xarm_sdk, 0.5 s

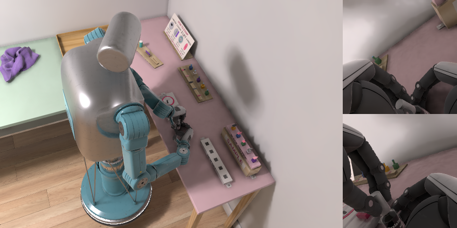R 370 -40 817, -13 92 -38, 99 14 0, 20, tips 16 28 124, 24 62 126, 6 62 125. L 365 -36 863, 7 2 -100, -94 -34 -7, 6, tips 15 -36 124, 23 -59 125, 6 -57 125. Base. Camera -157 -846 2213, 30 51 -80, 91 -40 9
right.set_servo_cartesian([370.0, -40.4, 817.4, 179.8, -67.8, 98.3])
right.set_gripper_position(173)
right.move_thumb(15.9, 27.6, 124.1)
right.move_index(24.4, 61.7, 126.0)
right.move_middle(6.4, 62.5, 124.8)
left.set_servo_cartesian([364.6, -35.6, 863.1, -175.8, -0.2, -70.2])
left.set_gripper_position(56)
left.move_thumb(15.1, -36.4, 124.1)
left.move_index(23.3, -58.6, 125.3)
left.move_middle(5.8, -56.9, 124.6)
base.move(0.0, 0.0, 0.0)

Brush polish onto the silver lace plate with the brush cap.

right.set_servo_cartesian([370.0, -40.4, 815.4, 180.2, -67.8, 98.0])
right.set_gripper_position(43)
right.move_thumb(18.5, 47.2, 117.9)
right.move_index(23.1, 51.3, 122.0)
right.move_middle(5.5, 53.9, 121.2)
left.set_servo_cartesian([364.9, -34.4, 860.9, -176.0, -0.2, -100.3])
left.set_gripper_position(0)
left.move_thumb(17.0, -51.4, 119.1)
left.move_index(20.8, -45.5, 120.3)
left.move_middle(5.8, -52.9, 122.6)
base.move(-0.2, 0.0, 0.0)
